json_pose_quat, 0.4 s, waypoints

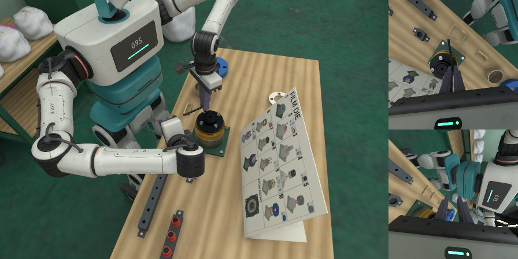R 369 -151 233, -75 43 -50, -44 25 86, 26. L 393 47 168, 0 0 -100, -91 41 0, 5. Base. Camera 734 -472 824, -37 49 -79, 82 58 -3
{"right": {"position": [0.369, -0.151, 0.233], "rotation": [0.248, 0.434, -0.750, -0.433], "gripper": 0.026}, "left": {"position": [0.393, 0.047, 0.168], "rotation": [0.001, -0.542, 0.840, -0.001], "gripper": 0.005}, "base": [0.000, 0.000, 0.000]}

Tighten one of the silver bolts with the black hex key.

{"right": {"position": [0.369, -0.151, 0.232]}, "left": {"position": [0.391, 0.046, 0.166], "rotation": [0.002, -0.542, 0.840, 0.001], "gripper": 0.000}}
